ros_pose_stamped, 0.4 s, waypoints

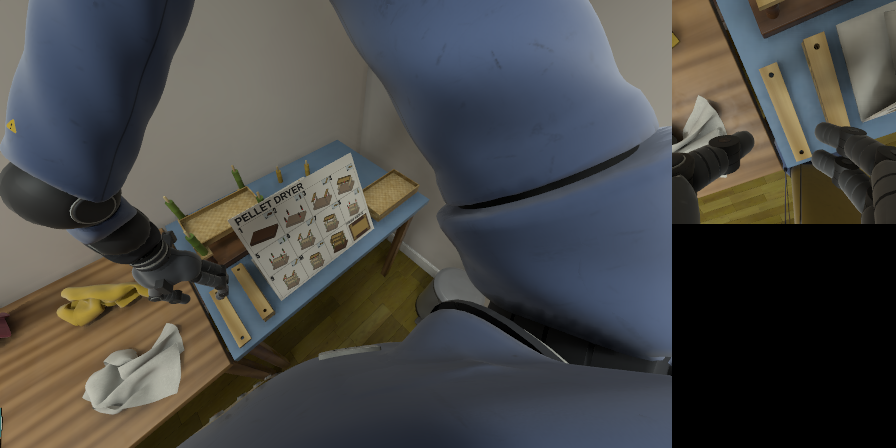R 418 220 943, -1 0 -100, -4 -100 0, 59, tips 0 -42 176, 15 40 178, -15 40 178. Base. Camera 126 -25 1481, 57 -20 -80, -33 -94 0
pose: {position: {x: 0.4181, y: 0.2203, z: 0.9431}, orientation: {x: 1.000, y: -0.021, z: -0.006, w: 0.002}}
gripper: {position: 0.0593}
thumb: {thumb_x: 0.0000, thumb_y: -0.0416, thumb_z: 0.1761}
index: {index_x: 0.0152, index_y: 0.0402, index_z: 0.1779}
middle: {middle_x: -0.0152, middle_y: 0.0401, middle_z: 0.1781}
base: {forward: 0.0000, left: 0.0000, turn_left: 0.000}

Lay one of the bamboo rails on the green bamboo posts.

pose: {position: {x: 0.4175, y: 0.2211, z: 0.8552}, orientation: {x: 0.982, y: 0.188, z: -0.006, w: 0.000}}
gripper: {position: 0.0597}
thumb: {thumb_x: 0.0000, thumb_y: -0.0415, thumb_z: 0.1762}
index: {index_x: 0.0152, index_y: 0.0403, index_z: 0.1780}
middle: {middle_x: -0.0152, middle_y: 0.0396, middle_z: 0.1782}
